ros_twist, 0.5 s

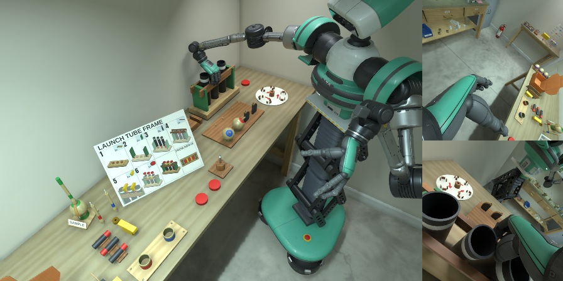R 329 -592 183, 0 -1 -100, -58 81 -1, 11, tips 16 33 124, 21 59 125, 4 58 125, -12 57 122, -27 56 109. L 440 340 451, 72 -43 -54, -21 -88 42, 96, tips 15 12 123, 21 -105 124, 4 -106 125, -13 -106 122, -28 -104 103. Base. Camera 843 682 1057, -24 -67 -70, -91 40 -6

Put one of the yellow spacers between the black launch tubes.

right_twist: {linear: {x: 0.000, y: 0.002, z: 0.086}, angular: {x: 0.00, y: 0.00, z: 0.00}}
right_gripper: {position: 0.022}
right_thumb: {thumb_x: -0.002, thumb_y: -0.009, thumb_z: 0.000}
right_index: {index_x: 0.000, index_y: 0.008, index_z: 0.000}
right_middle: {middle_x: 0.000, middle_y: 0.012, middle_z: 0.000}
right_ring: {ring_x: 0.000, ring_y: 0.015, ring_z: 0.000}
right_little: {little_x: 0.000, little_y: 0.022, little_z: 0.000}
left_twist: {linear: {x: 0.042, y: -0.093, z: -0.111}, angular: {x: 0.26, y: 0.04, z: -0.39}}
left_gripper: {position: 0.095}
left_thumb: {thumb_x: 0.000, thumb_y: -0.003, thumb_z: 0.001}
left_index: {index_x: 0.000, index_y: 0.003, index_z: 0.001}
left_middle: {middle_x: 0.000, middle_y: 0.002, middle_z: 0.000}
left_ring: {ring_x: 0.000, ring_y: 0.002, ring_z: 0.000}
left_little: {little_x: 0.000, little_y: 0.000, little_z: 0.000}
cmd_vel: {linear: {x: 0.000, y: 0.000}, angular: {z: 0.000}}
